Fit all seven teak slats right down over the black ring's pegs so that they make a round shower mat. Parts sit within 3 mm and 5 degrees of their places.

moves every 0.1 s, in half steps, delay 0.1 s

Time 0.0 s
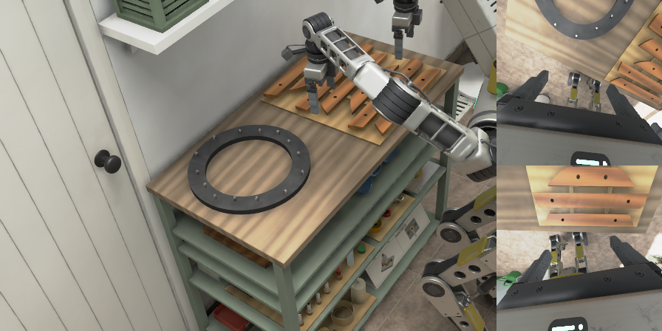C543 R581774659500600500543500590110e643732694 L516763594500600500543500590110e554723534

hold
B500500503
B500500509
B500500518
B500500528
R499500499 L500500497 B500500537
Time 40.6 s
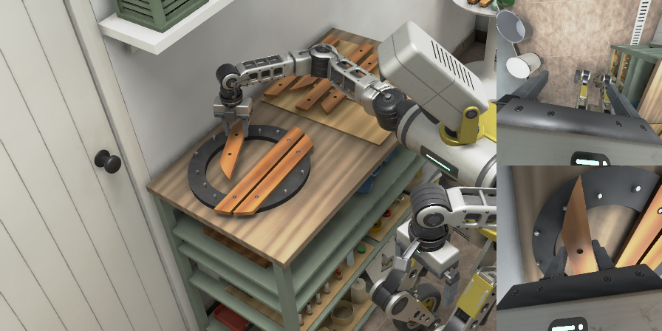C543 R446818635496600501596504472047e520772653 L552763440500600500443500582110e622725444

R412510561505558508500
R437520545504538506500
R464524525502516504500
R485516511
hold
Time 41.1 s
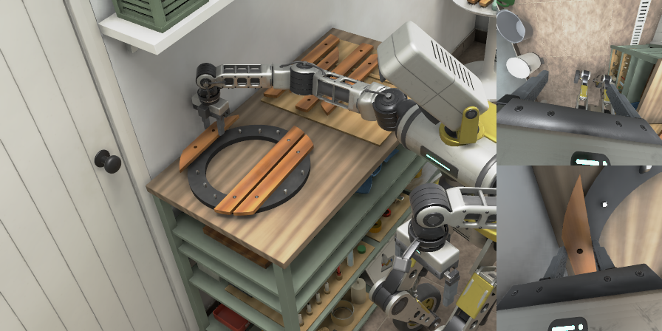C543 R429823647493600505580509441047e505777640 L552763440500600500443500582110e622725444

hold
hold
R500500500
R500504500
R500512500
R500516500
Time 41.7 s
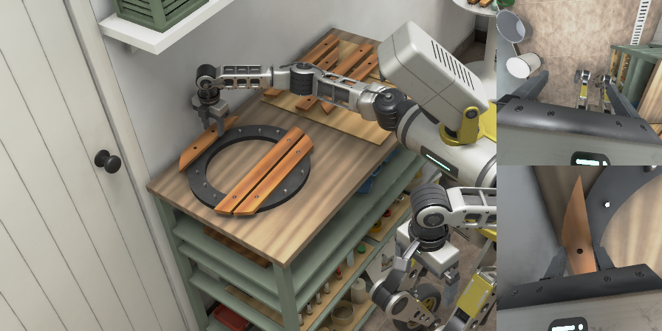C543 R429824647492600505580509441047e505777639 L552763440500600500443500582110e622725444

R500516500
R500514500500500498510
R500508500500500498508
hold
hold
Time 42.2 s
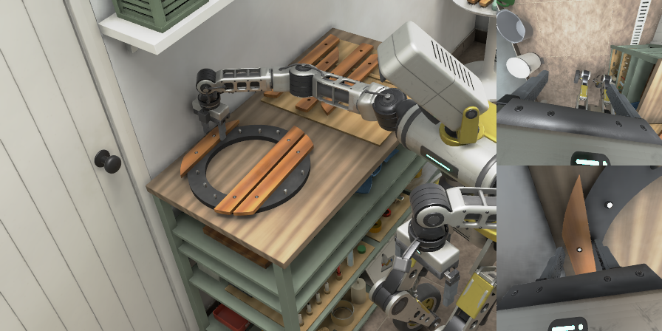C543 R429828647493600505580508441055e505778639 L552763440500600500443500582110e622725444

hold
hold
R500486500
R502470500
R506464498
R512468493
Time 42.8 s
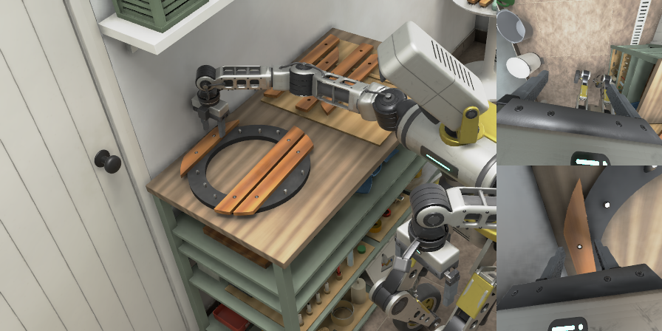C543 R430823647493600505580508441055e505778639 L552763440500600500443500582110e622725444

R521476486
R531482484
R535490481
R533496484
R519500491
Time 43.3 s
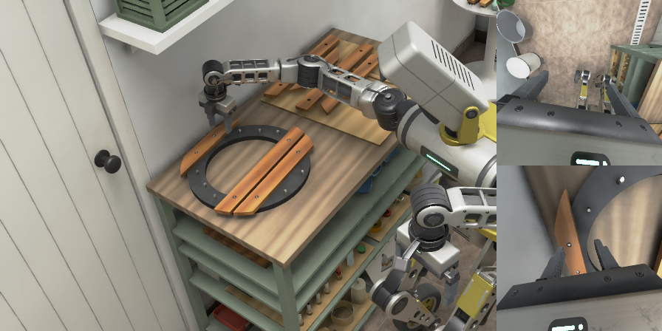C543 R437818643493600505580509441055e511775645 L552763440500600500443500582110e622725444

hold
hold
hold
B500500499
B500500490
B500500475
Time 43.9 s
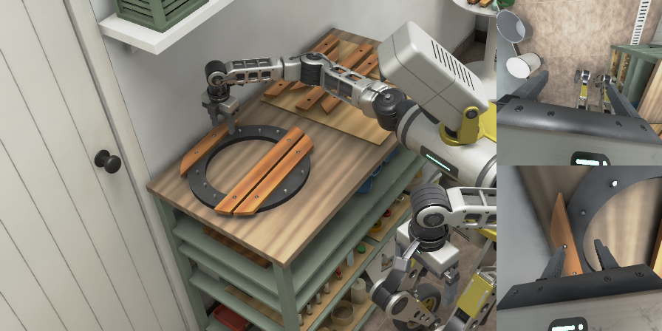C543 R438818643493600505580508441055e513775647 L552763440500600500443500582110e622725444

L498500502 B500500458
R502500504500502500500 B500500445
R503500504 B500500437
L498500500 B500500435
B500500439
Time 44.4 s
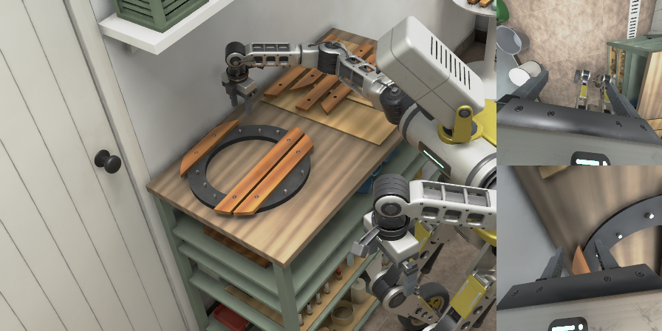C543 R456818669494600506569508428055e530775661 L535763450500600500457500590110e604725442

L500500500 B500500448
B500500461
R499500498 B500500477
L501500497
R497500497 L503500497
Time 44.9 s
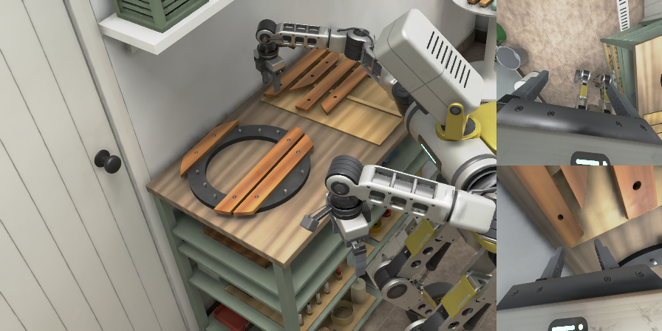C543 R478818693495600507555508417055e550775672 L518763464500600500473500596110e585725444

hold
L500500500
hold
hold
hold
R515500504
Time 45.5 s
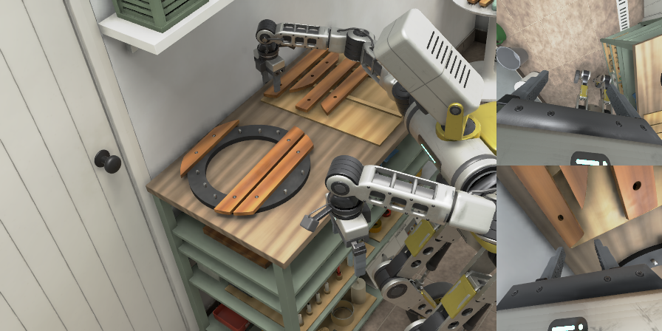C543 R478818692495600507555508417055e549775672 L518763464500600500473500596110e585725443

R537500510
R568500520499496498500
R594500526497490499500
R612500532497488499500
R619498533497486497500e605468506
